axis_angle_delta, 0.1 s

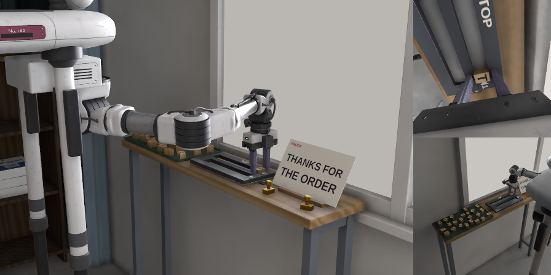R 720 -222 35, 0 0 -100, 100 0 0, 42. Base. Camera -407 -1441 564, 58 77 -25, 80 -60 0

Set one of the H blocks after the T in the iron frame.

position: 0.0 0.0 1.0; rotation: -1.00 -0.05 0.01 0.1
